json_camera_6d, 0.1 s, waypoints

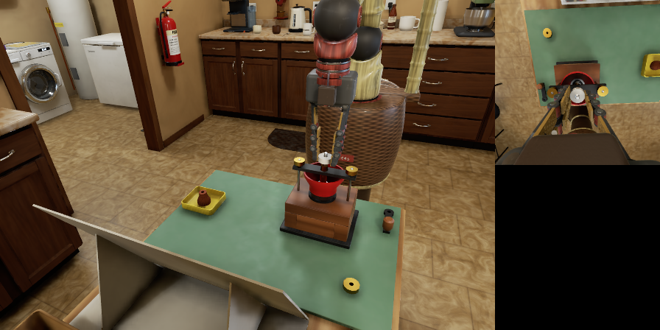R 176 -28 710, 6 86 51, -91 -17 38, 30. Camera 1399, -5 -86 -51
{"arm": {"position": [0.176, -0.028, 0.710], "rotation": [-0.416, 0.488, -0.767, -0.908, -0.171, 0.383], "gripper": 0.030}}

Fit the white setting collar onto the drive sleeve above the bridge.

{"arm": {"position": [0.176, -0.019, 0.715], "rotation": [-0.424, 0.485, -0.764, -0.904, -0.174, 0.391], "gripper": 0.020}}
